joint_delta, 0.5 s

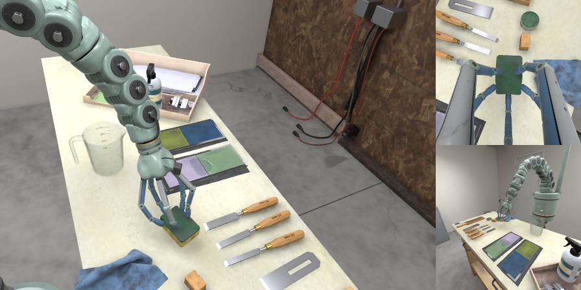R joints 7 21 3 20 -49 11 -118, 574 -226 95, 15 -40 -90, -81 48 -34, 57, tips 0 -34 191, 33 -11 192, 21 28 192, -20 28 191, -33 -11 192. Torso joints 333. Camera 390 -712 792, 39 65 -65, 89 -45 9

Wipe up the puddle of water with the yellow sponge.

R472503490497504489444491t500502500i498501500m499497500r501498500l503501500
